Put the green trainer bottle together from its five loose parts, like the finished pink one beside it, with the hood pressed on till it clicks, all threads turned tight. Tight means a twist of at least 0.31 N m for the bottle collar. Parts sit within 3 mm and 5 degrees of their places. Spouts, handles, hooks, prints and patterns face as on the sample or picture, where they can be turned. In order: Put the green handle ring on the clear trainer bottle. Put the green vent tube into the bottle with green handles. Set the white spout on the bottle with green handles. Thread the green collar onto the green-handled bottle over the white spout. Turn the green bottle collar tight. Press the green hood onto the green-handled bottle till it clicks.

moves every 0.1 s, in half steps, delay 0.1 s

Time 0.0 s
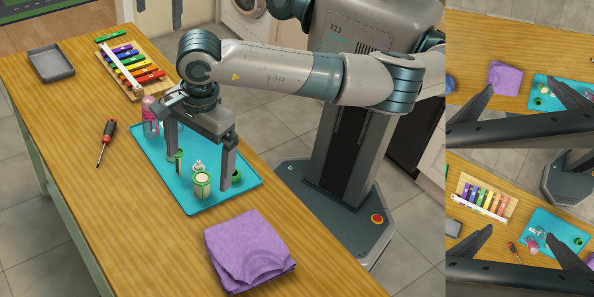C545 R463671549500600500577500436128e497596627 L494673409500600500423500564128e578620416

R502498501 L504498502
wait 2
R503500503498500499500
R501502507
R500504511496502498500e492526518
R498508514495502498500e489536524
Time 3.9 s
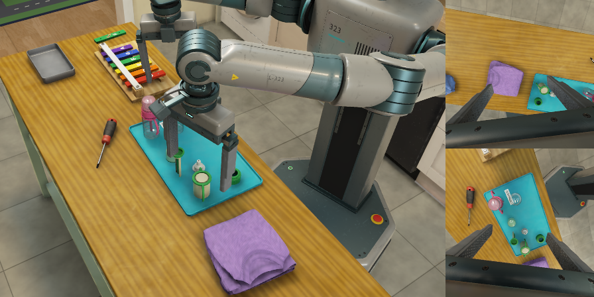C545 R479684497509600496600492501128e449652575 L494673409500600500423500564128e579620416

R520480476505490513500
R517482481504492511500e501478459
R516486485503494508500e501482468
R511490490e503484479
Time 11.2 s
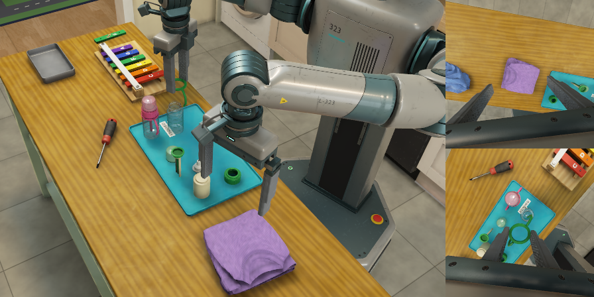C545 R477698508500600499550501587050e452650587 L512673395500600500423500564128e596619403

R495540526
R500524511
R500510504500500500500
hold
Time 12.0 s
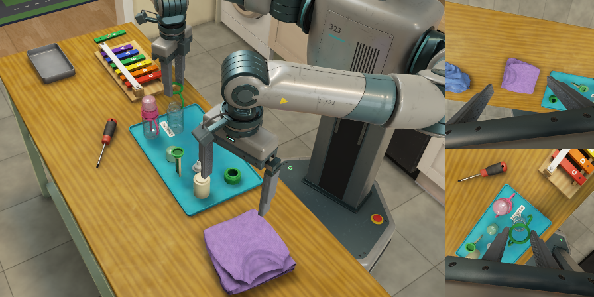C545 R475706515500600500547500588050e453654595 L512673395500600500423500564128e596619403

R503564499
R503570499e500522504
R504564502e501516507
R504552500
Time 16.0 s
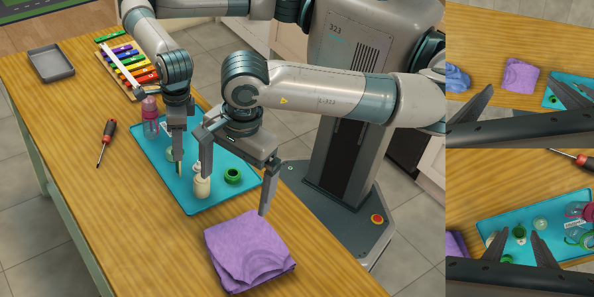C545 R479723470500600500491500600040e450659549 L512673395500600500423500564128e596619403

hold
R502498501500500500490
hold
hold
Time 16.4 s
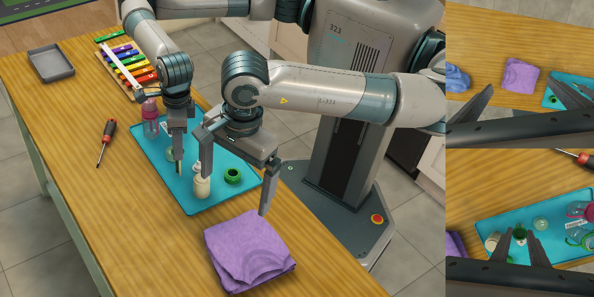C545 R479724470500600500491500600034e450659549 L512673395500600500423500564128e596619403

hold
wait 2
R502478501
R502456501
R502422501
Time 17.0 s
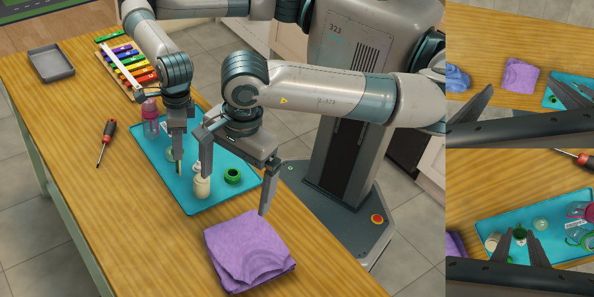C545 R479723470500600500491500600033e450659549 L512673395500600500423500564128e596619403

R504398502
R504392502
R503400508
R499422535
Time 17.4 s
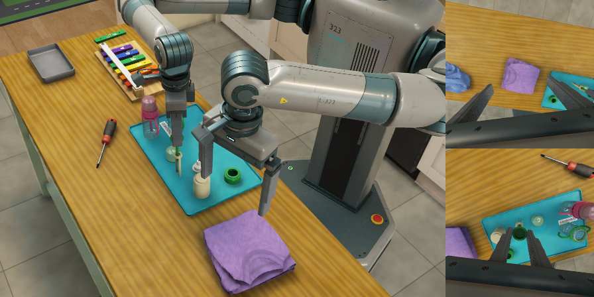C545 R479711470500600500491500600034e450652549 L512673395500600500423500564128e596619403

R496444566
R492462604
R489472631
R486480647e502502641
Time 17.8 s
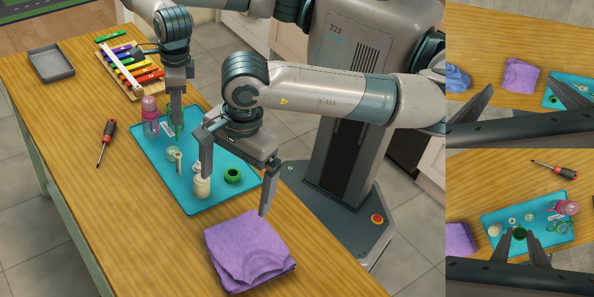C545 R478698479500600500491500600033e450648556 L512673395500600500423500564128e596619403

R487488650e509506649
R489494636
R492500615
R495504583
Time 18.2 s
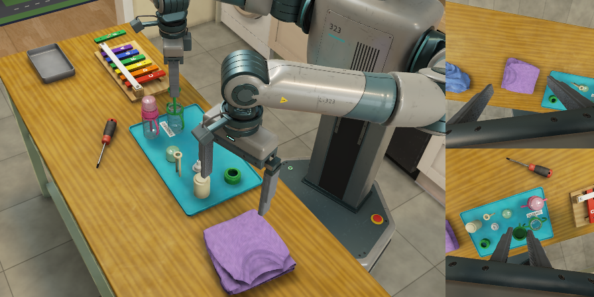C545 R476696503500600499491501600033e451648581 L512673395500600500423500564128e596619403

R498506556
R499504530
R502502514
hold
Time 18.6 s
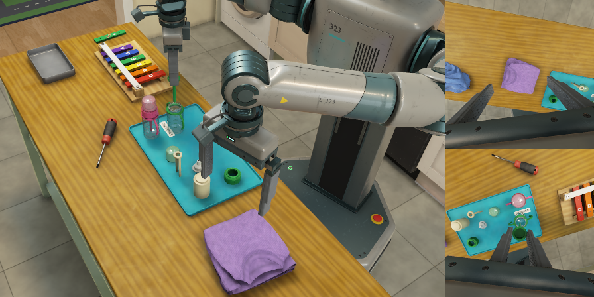C545 R475697514500600500491500600033e453650593 L512673395500600500423500564128e596619403

hold
hold
R503516499
R503534499
R504556500
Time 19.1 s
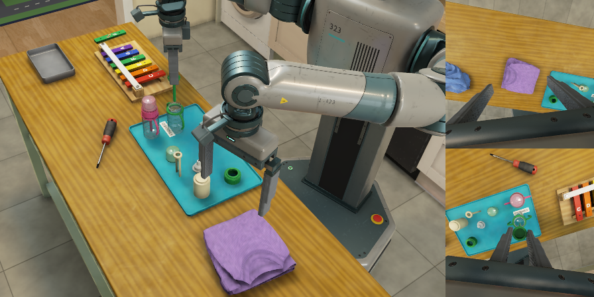C545 R475697515500600500491500600033e453651594 L512673395500600500423500564128e596619403

R504570500
R504578502
R502576501
R502562501
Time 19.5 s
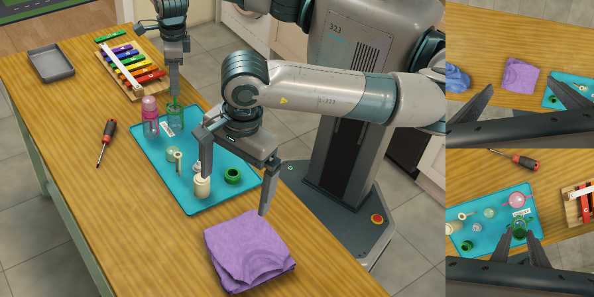C545 R475708515500600501491499600033e453655595 L512673395500600500423500564128e596619403

R504546502
R504532500
R503524499
R503516499
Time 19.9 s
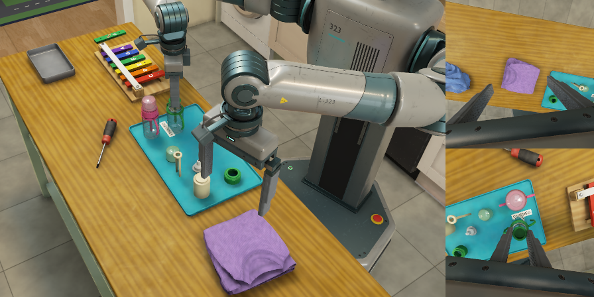C545 R475718515500600500491500600033e453659596 L512673395500600500423500564128e596619403

R502508501498500499513
hold
hold
hold
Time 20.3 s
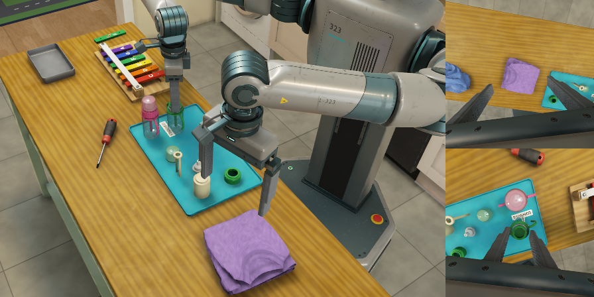C545 R475720515500600500491500600046e454659597 L512673395500600500423500564128e596619403

hold
hold
R504480495
R508466488500498500500e495482478 Le495506502
R519462463500490500500
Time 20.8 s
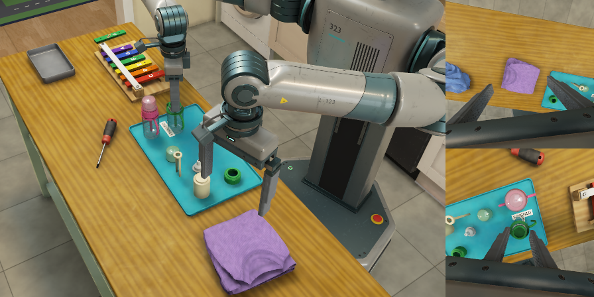C545 R475719514501600500491500600046e454659597 L512673395500600500423500564128e596619403

R532472433502478501500
R548490399501462503500
R558506377499448502500
R565524367500440500500
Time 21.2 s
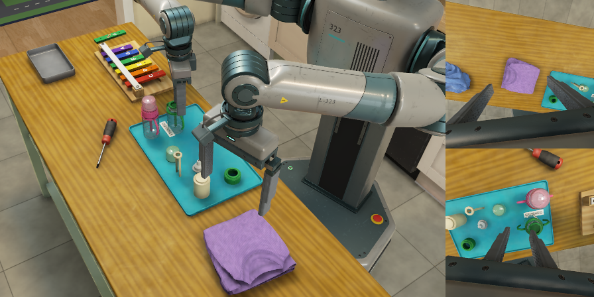C545 R480715503500600500476500597046e451657584 L512673395500600500423500564128e596619403

R565538367500436500500e494518335
R558552382500442500500e503524354
R549560402497452501500
R534562434497468501500
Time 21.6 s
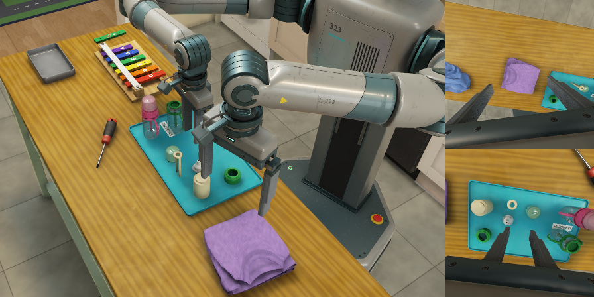C545 R490722481500600501445499583046e449659557 L512673395500600500423500564128e596619403

R520552461497482501500
R509532484
R504516495
hold
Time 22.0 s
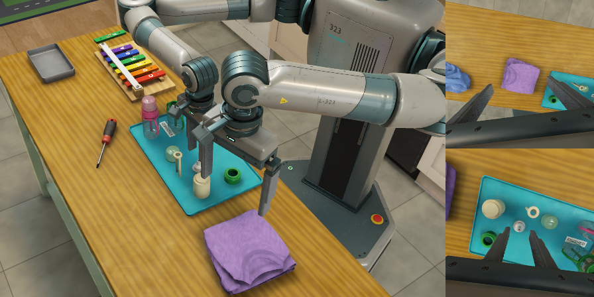C545 R493730474499600501436499577046e450664547 L512673395500600500423500564128e596619403

hold
hold
R502514501
R503530503501500498500
R503548503
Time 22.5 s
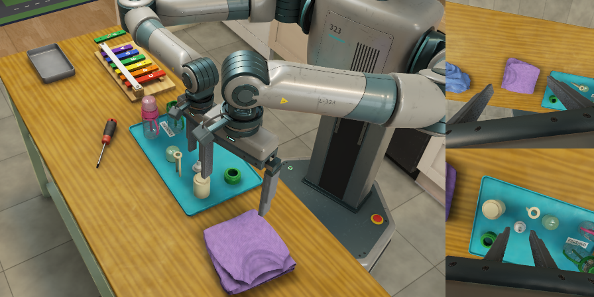C545 R493731474499600500436500577046e450664547 L512673395500600500423500564128e596619403

R501554503
R502550501498500499500
R502540501498500499485
R502524501
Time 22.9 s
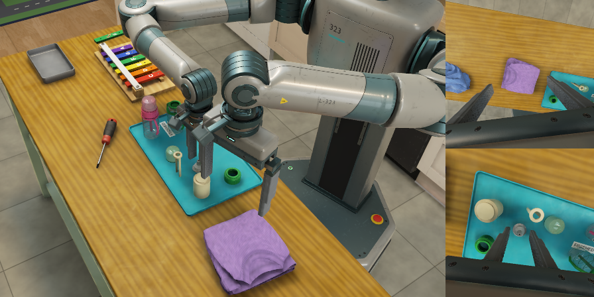C545 R493739475500600500436500577046e450669547 L512673395500600500423500564128e596619403

hold
hold
R503498499499500502491
hold
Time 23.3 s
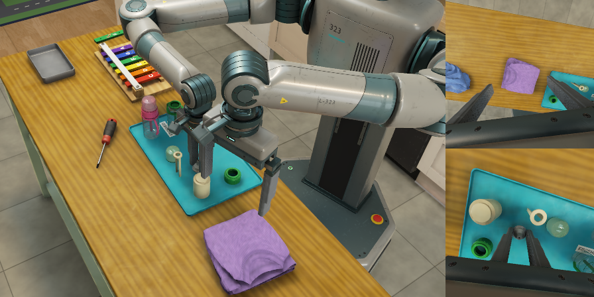C545 R493743475501600500436501577031e450671548 L512673395500600500423500564128e596619403

hold
hold
R502480501
R501460503
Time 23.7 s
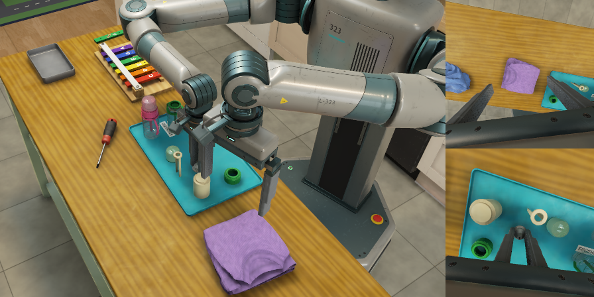C545 R493743475500600500436500577024e450671548 L512673395500600500423500564128e596619403

R496432514
R489414530e492452532
R476404557e491444559 Le495502502
R466404579
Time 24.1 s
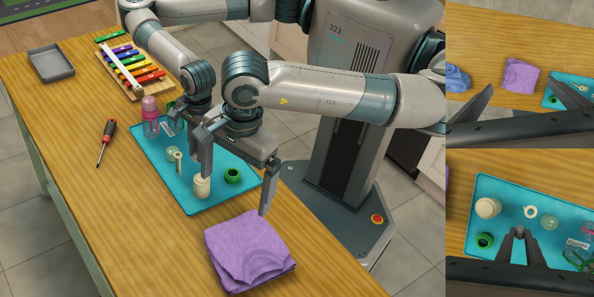C545 R492732477500600499436501577024e450667550 L512673395500600500423500564128e596619403

R457414599
R452426610
R449438617
R449450617
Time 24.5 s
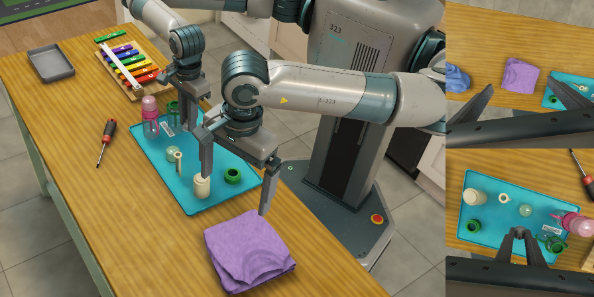C545 R485719491500600499436501577024e449658568 L512673395500600500423500564128e596619403

R455462605
R463476586
R474486563
R482496545
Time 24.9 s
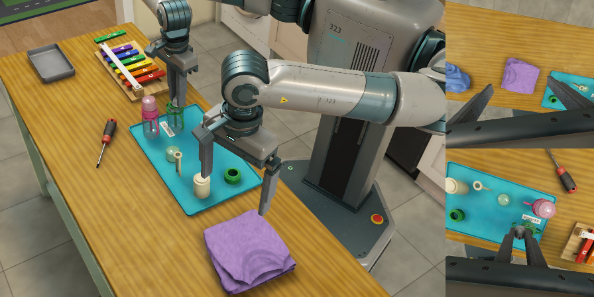C545 R477712509500600499436501577024e452657589 L512673395500600500423500564128e596619403

R491498524
hold
hold
hold
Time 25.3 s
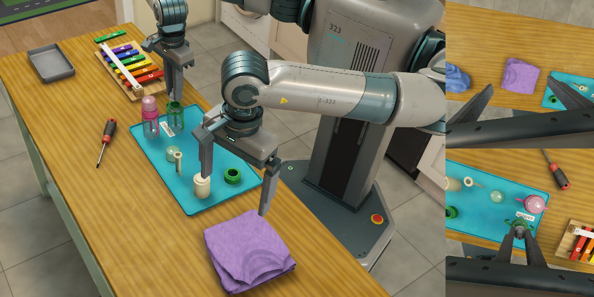C545 R475712515500600500436501577024e454657596 L512673395500600500423500564128e596619403

R503512499502500501500
R504526500
R504534502
R504532502
R502520501
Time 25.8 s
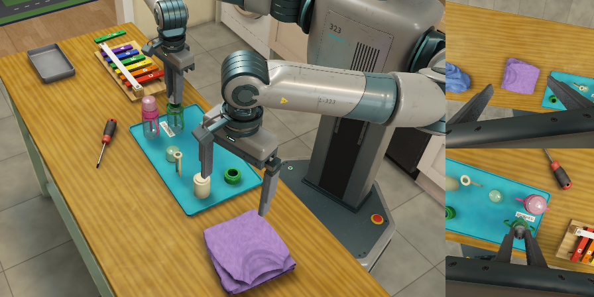C545 R475716515500600500436500577024e453658596 L512673395500600500423500564128e596619403

R504510502500500500513
hold
R503498499
hold
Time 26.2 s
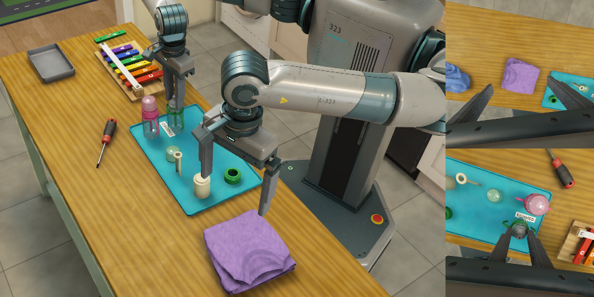C545 R475719515500600500436500577037e453659596 L512673395500600500423500564128e596619403

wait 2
R502476501e500488496
R505458498500498500529e498480490
R518446484500496500500e493476468
R534450465500492500500e486476443
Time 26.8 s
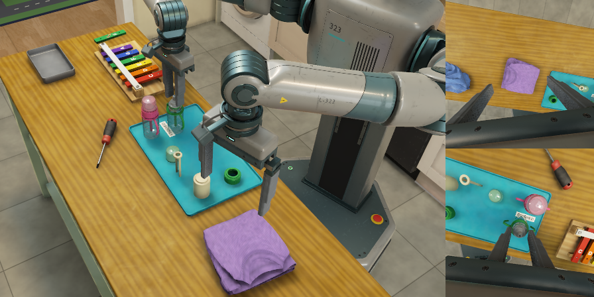C545 R475715514500600500435500576055e453658596 L512673395500600500423500564128e596618403

R560464435500486500500
R581478409500478500500
R598498391500470500500
R605512385500464500500
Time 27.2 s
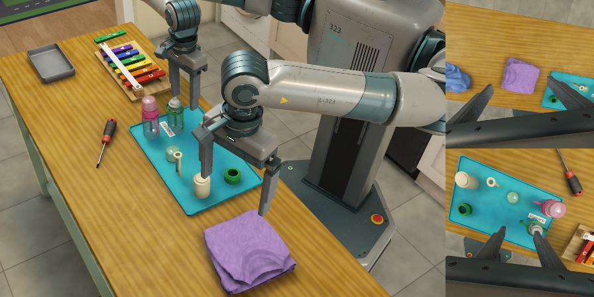C545 R483709506500600500430500572066e450654583 L512673395500600500423500564128e596619403

R606526383500460500500e501504320
R605536385498460499500
R603550389498460499500
R598562395498464499500
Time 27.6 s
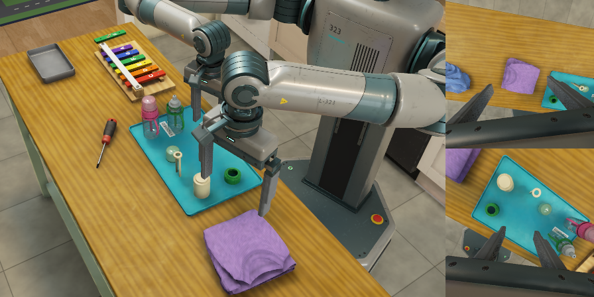C545 R501714484500600501415499553066e449654553 L512673395500600500423500564128e596619403

R585576409498468499500
R566580427497476501500
R544574452497482501500
R525560474
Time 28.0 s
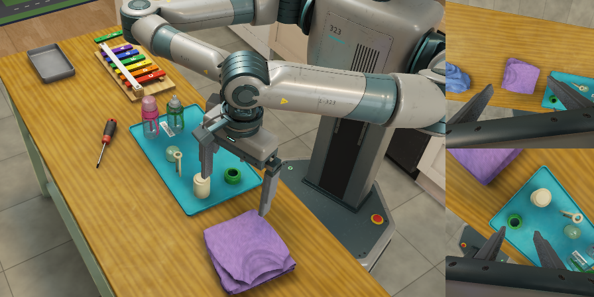C545 R515726469500600501407499537066e454661529 L512673395500600500423500564128e596619403

R511538490
R503516497498498499500
R502504501
hold
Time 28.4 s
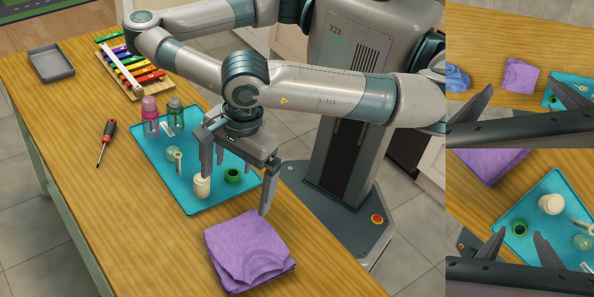C545 R517733467500600500406499534066e456667525 L512673395500600500423500564128e596619403

hold
hold
hold
R500498500
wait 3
R501512503
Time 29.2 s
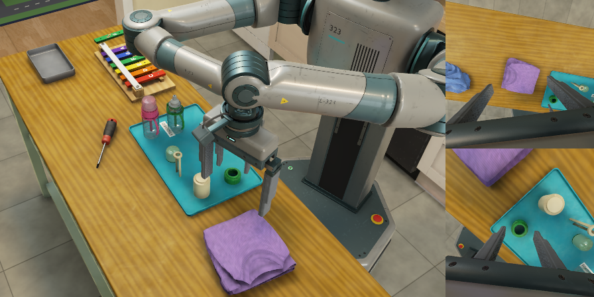C545 R517733467500600500406500533066e456667525 L512673395500600500423500564128e596619403

R501528503
R501544503
R501548503
R502544501
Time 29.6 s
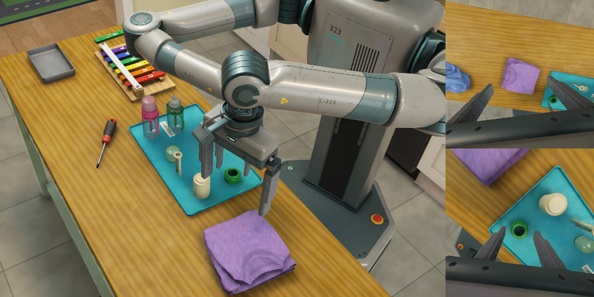C545 R517736467500600500406500533066e456669526 L512673395500600500423500564128e596619403

R502534501500500500486
R502522501
hold
R502502501
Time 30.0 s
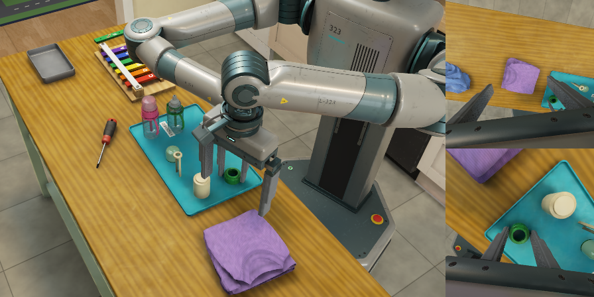C545 R516743467500600500406500533052e456674526 L512673395500600500423500564128e596619403

R502498501500500500486
hold
hold
hold
hold
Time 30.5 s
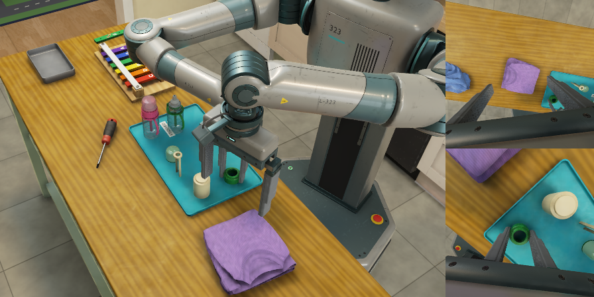C545 R516744467500600500406500533045e456674526 L512673395500600500423500564128e596619403

hold
R502478501e498482499 L500502520500504504460
R500456504 L494506541499508508460
R490424513500496500500 L488514576498518514460
R477402531500492500500 L482522602497526521480
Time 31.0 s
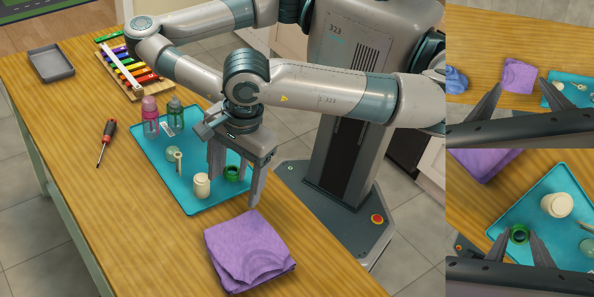C545 R516741467500600500406500533045e456671526 L511674397498600500424499565088e597619403

R456390553500486500500 L476532625498536530500
R437394575500480500500 L473538637499544537500e528524473
R423406592500478500500 L470544643499552541500e526532472
R413420603502476501500 L470546644497556545500e520542472
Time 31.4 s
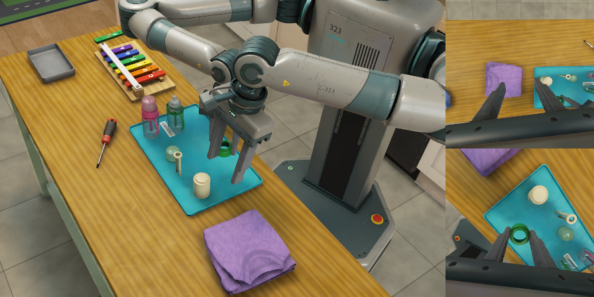C545 R510724474500600499404500527045e452661536 L508679416484599499438490578068e602620399

R408434610502474501500 L469550642498560548500e512554473
R405446613502474501500 L469552640497560549500
R404456615502474501500 L470552638497562549500
R405462613502478501500 L470552638497562549500
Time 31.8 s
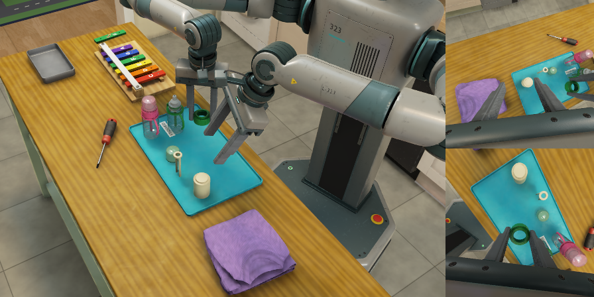C545 R493712494500600499401500511045e449655562 L501688442457590508475480595068e605627395

R413472603502482501500 L471554636497562549500
R427482588502486501500 L473556637499562550500
R448492566 L475560638497562549500e471612496
R465498543e516502558 L475562638497560549500e464618501
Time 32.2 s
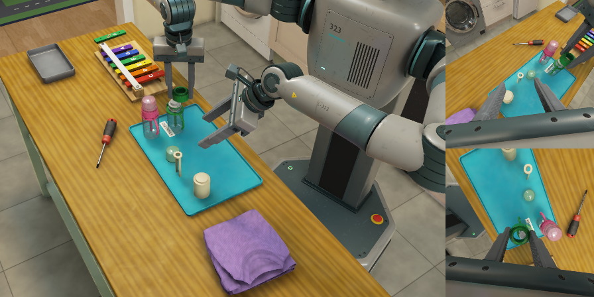C545 R478707511501600500400501500045e451655588 L496698465439575525516481597068e602642392

R482498525e508498530 L475566638496558547500e458620516
R492498512 L474570635498554543500e451624526
L472572630498548539500e447616535
L470574623498540534500e445608543
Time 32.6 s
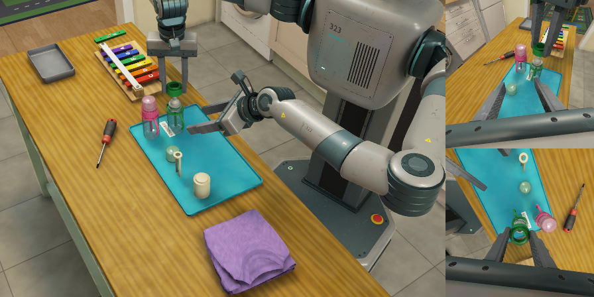C545 R475707515500600500400500499045e453655595 L491709487433559545550491586068e595661394

L471570603499528526500e448594547
L474562582500516515500
L477548555
L483532536501502503500
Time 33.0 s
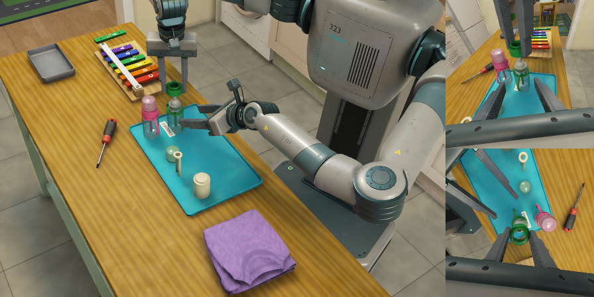C545 R475708515500600500400500499045e453656595 L486721504434550556564500577068e586677401

L491518520
L497508507
R503498499
hold
